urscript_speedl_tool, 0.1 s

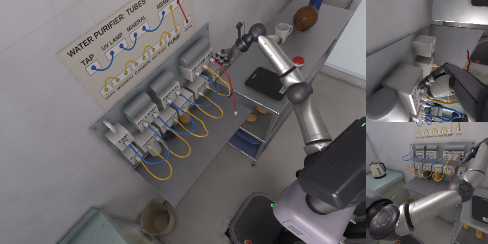R 45 648 715, -100 -2 -9, -1 99 -12, 0, tips 14 34 103, 14 45 104, 6 38 53, -9 36 47. Base. Camera 1786, -13 85 51, 99 15 0

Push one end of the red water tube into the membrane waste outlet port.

speedl(in_tool([0.000, 0.000, 0.000, 0.00, 0.00, 0.00]), a=5)
rq_move(255)
set_thumb([0.000, 0.000, 0.000])
set_index([0.000, 0.000, 0.000])
set_middle([0.000, 0.000, 0.000])
set_ring([0.000, 0.000, 0.000])
set_base([0.000, 0.000, 0.00])
